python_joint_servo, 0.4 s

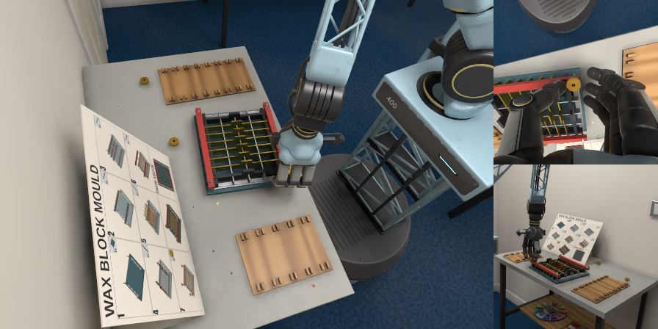R joints 51 35 49 140 -61 30 -14, 467 -50 871, -1 0 -100, 44 90 0, 34, tips 0 -30 175, 30 28 178, 0 28 178, -30 27 178. Torso joints 505. Camera 836 243 1610, -32 -40 -86, -88 46 11
arm.servo_j([0.881, 0.612, 0.863, 2.443, -1.061, 0.526, -0.238])
arm.gripper.move(0.034)
arm.move_thumb(0.000, -0.030, 0.175)
arm.move_index(0.030, 0.028, 0.178)
arm.move_middle(0.000, 0.028, 0.178)
arm.move_ring(-0.030, 0.027, 0.178)
torso.move(0.505)

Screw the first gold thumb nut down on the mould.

arm.servo_j([0.991, 0.703, 1.005, 2.447, -1.181, 0.635, -0.881])
arm.move_thumb(0.000, -0.029, 0.175)
arm.move_index(0.030, 0.027, 0.178)
arm.move_middle(0.000, 0.027, 0.178)
arm.move_ring(-0.030, 0.028, 0.178)
